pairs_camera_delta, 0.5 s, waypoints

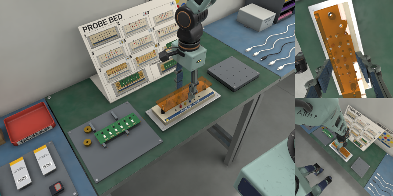R 133 -32 852, 6 69 72, -56 -58 59, 55. Base. Camera 690, -5 -69 -72

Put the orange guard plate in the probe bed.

position x=+1 y=+12 z=+14 grip=-9 | base forward=+0 left=+0 turn_left=+0.0
